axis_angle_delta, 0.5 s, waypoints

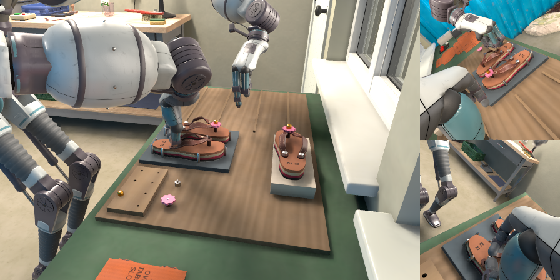R 615 -203 66, 0 -1 -100, -43 90 -1, 0, tips 24 45 133, 27 70 135, 8 55 84. L 752 67 101, 1 -1 -100, 13 99 -1, 47, tips 21 -12 154, 21 -104 155, 9 -54 93. Base. Camera 880 -910 464, -21 86 -47, 97 23 0

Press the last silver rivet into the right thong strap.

right position: -0.1 -0.1 -1.0; thumb: 0.0 0.3 -0.1; index: 0.0 -0.2 -0.1; middle: 0.0 0.0 0.0
left gripper: 4.8; thumb: 0.0 0.0 0.0; index: 0.1 0.0 0.0; middle: 0.0 0.0 0.0
base: 0.0 0.0 0.0
